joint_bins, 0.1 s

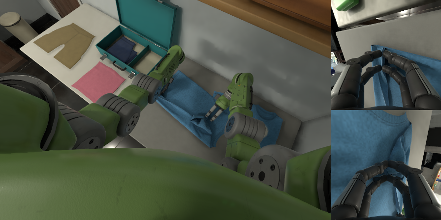R joints 12 -3 65 13 130 153 -42, 373 -200 815, -57 35 -74, -63 40 67, 0, tips 19 0 146, 18 10 146, -18 6 147, -18 -3 146. L joints -15 37 12 28 114 143 -73, 482 131 802, -49 30 -82, 70 -43 -57, 0, tips 18 0 146, 18 -15 146, -18 -16 145, -18 -1 144. Torso joints 746. Base. Camera 88 10 1566, 34 7 -94, 20 -98 0

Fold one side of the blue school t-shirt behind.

128 130 127 127 128 128 128 0 128 115 134 128 142 136 128 143 136 128 113 136 128 127 130 128 127 130 126 0 128 141 134 128 116 135 128 117 134 128 143 136 128 128 128 128
